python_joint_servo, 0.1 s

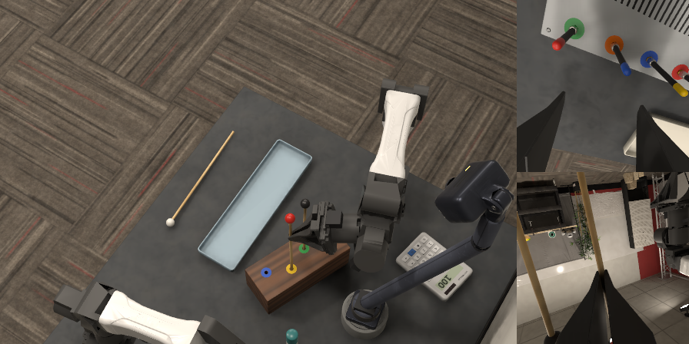R joints 99 -11 105 62 165 64, 171 -14 258, 94 26 -23, -27 96 -1, 5. L joints 2 22 79 78 93 2, 393 297 115, 2 5 -100, -1 100 5, 75. Camera -100 644 1826, 22 -43 -88, -92 -40 -4
right.servo_j([1.729, -0.191, 1.826, 1.080, 2.883, 1.118])
right.gripper.move(0.005)
left.servo_j([0.029, 0.390, 1.380, 1.353, 1.620, 0.041])
left.gripper.move(0.075)

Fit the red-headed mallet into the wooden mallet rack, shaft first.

right.servo_j([1.729, -0.195, 1.921, 1.018, 2.886, 1.151])
right.gripper.move(0.000)
